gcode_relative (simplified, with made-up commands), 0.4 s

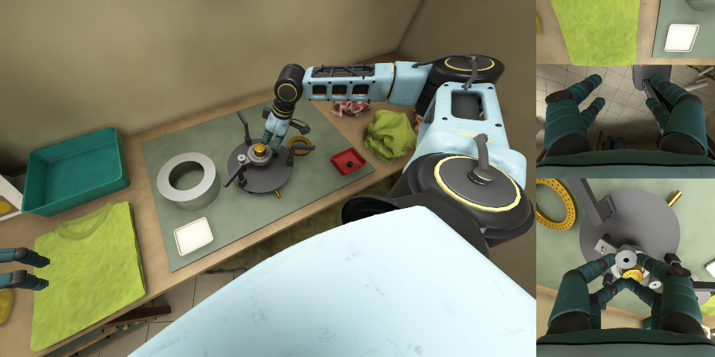R 462 -294 168, 13 12 -98, -52 85 3, 21, tips 19 -18 130, 19 19 131, -19 5 127, -19 -5 127. L 346 294 313, 0 -2 -100, -11 -99 2, 62, tips 19 39 131, 19 -39 131, -19 -39 131, -19 39 131. Base. Head -34 59. Camera 109 -38 664, 43 -29 -86, -56 -83 0

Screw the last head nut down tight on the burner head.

T1 G91 G1 X20.6 Y-16.8 Z-16.6 A0.1 B-0.1 C-7.3 S6.4
T2 G91 G1 X0.0 Y0.0 Z0.0 A0.0 B0.0 C0.0 S62.1
